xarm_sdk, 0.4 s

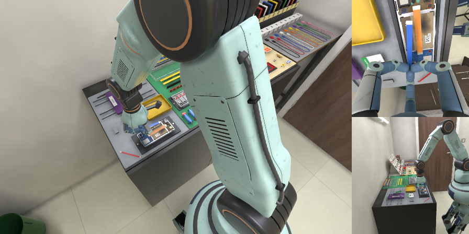R 396 87 49, -2 0 -100, -78 63 2, 3, tips 0 -12 131, 9 5 132, -6 3 132. Camera 29 168 644, 47 -33 -82, -57 -82 0
arm.set_servo_cartesian([396.2, 87.0, 48.7, 179.1, -0.5, -128.8])
arm.set_gripper_position(20)
arm.move_thumb(0.0, -12.3, 131.5)
arm.move_index(9.0, 4.7, 131.5)
arm.move_middle(-5.7, 3.2, 131.6)

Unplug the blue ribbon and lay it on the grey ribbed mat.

arm.set_servo_cartesian([410.7, 156.0, 49.1, 179.3, -0.6, -155.8])
arm.set_gripper_position(0)
arm.move_thumb(0.0, -7.3, 128.5)
arm.move_index(2.0, -0.3, 126.5)
arm.move_middle(1.3, -0.9, 126.6)
